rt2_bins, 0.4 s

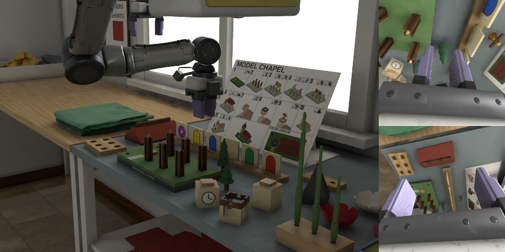R 640 -200 358, 0 0 -100, 0 -100 0, 94. L 193 -102 162, 0 1 -100, -1 -100 -1, 28. Base. Camera -781 705 459, 76 -59 -26, -61 -79 1

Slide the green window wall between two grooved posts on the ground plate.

0 128 128 128 128 128 128 0 97 74 130 127 127 128 180 128 128 128
